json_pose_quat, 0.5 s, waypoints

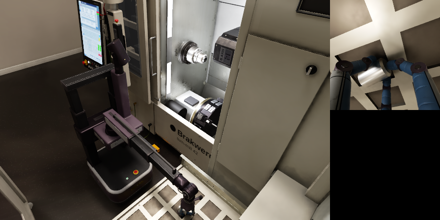R 870 -8 16, -1 -2 -100, 64 -76 1, 29, tips 0 -27 146, 11 6 140, -22 17 145. Camera 1235 -540 1363, -57 53 -63, 68 74 1
{"arm": {"position": [0.870, -0.008, 0.016], "rotation": [0.007, 0.939, 0.343, -0.006], "gripper": 0.029, "thumb": [0.000, -0.027, 0.146], "index": [0.011, 0.006, 0.140], "middle": [-0.022, 0.017, 0.145]}}

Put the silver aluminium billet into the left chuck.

{"arm": {"position": [0.870, -0.008, 0.036], "gripper": 0.014, "thumb": [0.000, -0.014, 0.142], "index": [0.009, 0.006, 0.140], "middle": [-0.012, 0.000, 0.139]}}
